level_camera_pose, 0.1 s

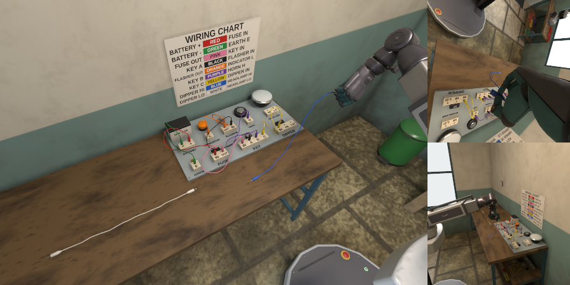R 439 509 647, -40 73 55, -34 44 -83, 0, tips 18 37 104, 19 56 103, 7 32 69, -8 29 64, -17 31 56. Base. Camera 841, -2 76 65, 100 3 0
R610627412460573555466544417000t500500500i500500500m500500500r500500500l500500500 B500500500

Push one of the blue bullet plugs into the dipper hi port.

R605627425454570554460538417000t500510494i502491495l501500501
